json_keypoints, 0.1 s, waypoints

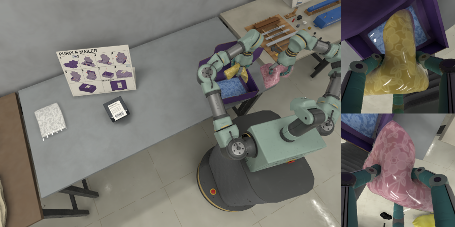R 422 -235 1015, 0 0 -100, 0 -100 0, 45, tips 0 -40 147, 22 13 148, -22 14 148. L 485 -15 1016, 0 0 -100, 0 -100 0, 43, tips 0 39 147, 22 -13 148, -21 -12 148. Base. Camera -128 559 1978, 42 -11 -90, -26 -96 0
{"right": {"points": [421.6, -234.3, 1134.9, 421.7, -202.2, 1014.8, 421.9, -267.0, 1015.0], "thumb": [0.0, -39.6, 147.0], "index": [21.9, 12.6, 147.7], "middle": [-22.3, 13.9, 148.0]}, "left": {"points": [485.2, -15.6, 1135.9, 485.1, -47.0, 1015.9, 484.9, 16.1, 1016.0], "thumb": [0.0, 38.7, 147.3], "index": [21.9, -12.9, 148.4], "middle": [-21.3, -12.3, 147.7]}, "base": [0.0, 0.0, 0.000]}

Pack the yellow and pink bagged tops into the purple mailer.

{"right": {"points": [422.0, -234.6, 1135.0, 421.6, -210.1, 1014.9, 422.1, -260.1, 1015.1], "thumb": [0.0, -36.0, 146.4], "index": [19.2, 11.3, 147.5], "middle": [-18.7, 11.3, 146.8]}, "left": {"points": [485.9, -15.2, 1135.4, 485.9, -39.5, 1015.4, 485.0, 9.4, 1015.4], "thumb": [0.0, 36.1, 146.7], "index": [17.7, -10.5, 146.9], "middle": [-18.8, -10.7, 146.9]}, "base": [0.2, -0.2, 0.000]}
